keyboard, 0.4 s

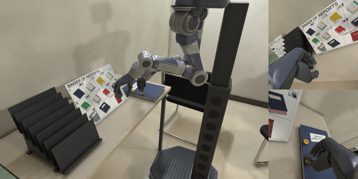R 47 669 1267, 0 100 0, -45 0 89, 15, tips 15 32 124, 21 62 125, 4 62 125, -13 63 121, -28 65 110. L -58 499 889, 0 100 0, 98 0 -19, 20, tips 15 -29 124, 21 -64 126, 4 -64 125, -12 -65 122, -28 -67 109. Base. Camera 739, 0 47 88, 100 1 0

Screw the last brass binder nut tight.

R> d3 r2 s1 q15 z14 thumb 0 -6 0 index 0 5 0 middle 0 6 0 ring 0 5 0 little 0 6 0 L> x1
